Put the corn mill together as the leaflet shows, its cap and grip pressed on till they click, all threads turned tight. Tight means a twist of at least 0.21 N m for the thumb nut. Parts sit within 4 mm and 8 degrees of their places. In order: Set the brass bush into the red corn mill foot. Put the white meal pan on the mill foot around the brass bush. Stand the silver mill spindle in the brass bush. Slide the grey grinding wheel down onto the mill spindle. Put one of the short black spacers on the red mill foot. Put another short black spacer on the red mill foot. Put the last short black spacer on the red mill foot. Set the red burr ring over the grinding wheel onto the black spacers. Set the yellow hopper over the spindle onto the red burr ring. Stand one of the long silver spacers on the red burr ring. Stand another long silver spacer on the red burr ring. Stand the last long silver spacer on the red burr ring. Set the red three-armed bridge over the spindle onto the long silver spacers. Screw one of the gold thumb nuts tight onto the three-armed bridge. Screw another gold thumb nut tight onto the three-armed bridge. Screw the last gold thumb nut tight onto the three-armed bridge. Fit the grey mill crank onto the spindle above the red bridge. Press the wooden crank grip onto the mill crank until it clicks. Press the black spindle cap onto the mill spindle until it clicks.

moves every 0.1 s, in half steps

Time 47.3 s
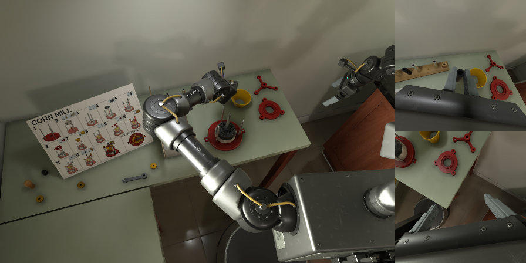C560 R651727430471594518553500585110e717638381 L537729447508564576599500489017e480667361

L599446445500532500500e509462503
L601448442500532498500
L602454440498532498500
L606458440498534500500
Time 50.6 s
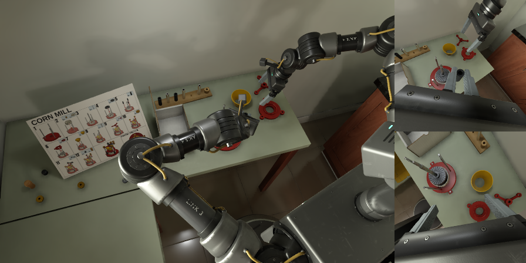C560 R574727430466594502505500600110e659638418 L551704386532564570591500458017e474648316

B500500546
R504500501 B501500532
L504500501 B501500519
R506500501 L505500503 B504500510
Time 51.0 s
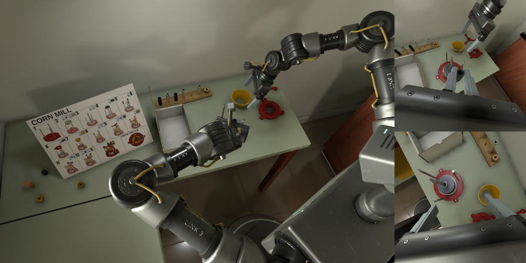C560 R562727426466594499497500600110e644638422 L543704381526564572594500466017e471648302

B513500513
B528500525
R495504505 B543501543
L487506506 B553503555
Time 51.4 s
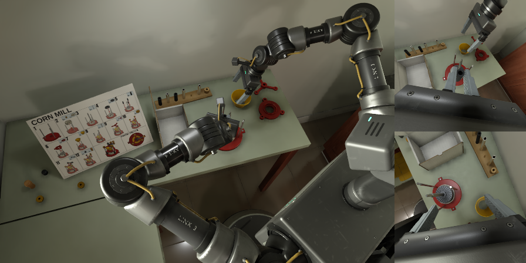C560 R546726433465594497490500600110e632638431 L530704386521564574596501472017e464648303

B558504560
R491500497 B556504558
B549503549
R507494495 L507494495500500500500 B538502537
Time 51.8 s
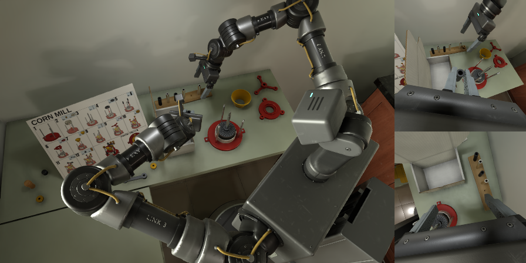C560 R508727438467594492476500597110e593638449 L499705390511564576599500486017e448648297

R510496499 L510496497 B523502523
hold
R510496499
R510494497
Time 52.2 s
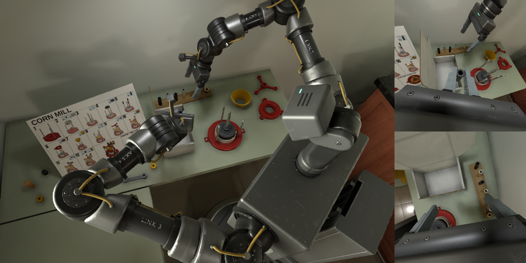C560 R502727438467594491473500596110e583638453 L494705389509564576599500489017e444648294

hold
L499502504
hold
hold
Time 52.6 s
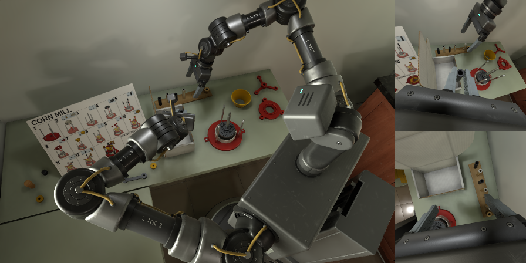C560 R503727438467594491473500596110e584638453 L495704390509564576599500489017e444648295

hold
hold
hold
hold
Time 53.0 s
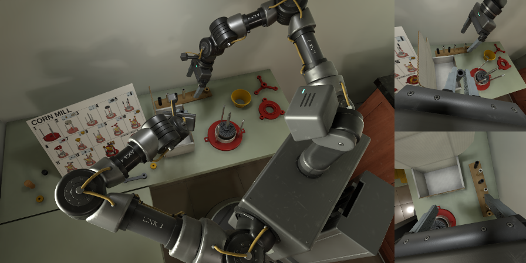C560 R503727438467594491473500596110e584638453 L495704390509564576599500489017e444648295

L517514506500506500500 B500500500
L538528509500512500500
L561538513500516500500
L571536516500520500500
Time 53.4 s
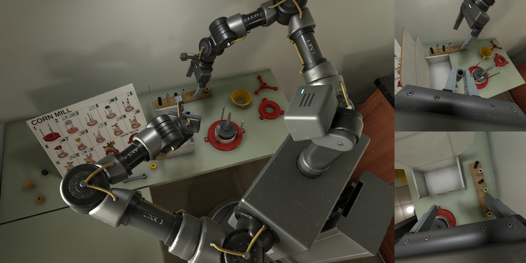C560 R503727438467594491473500596110e584638453 L501708391513564575598500483017e444652299

L590532521500526500500
L603528523500530500500
L607526524500532500500
L598524522502530500500e530528564
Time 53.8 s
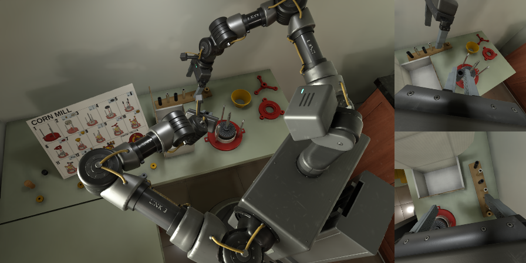C560 R503727438467594491473500596110e584638453 L522715396529565571593500462017e449658312

L584528518502526498500
L563536513500518498500
L537548507500512500500
L521552503
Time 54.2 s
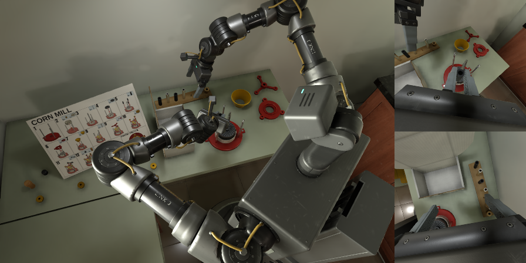C560 R503727438467594491473500596110e584638453 L533723398537564567588500452017e453665321

L508540501500502500500
hold
hold
hold
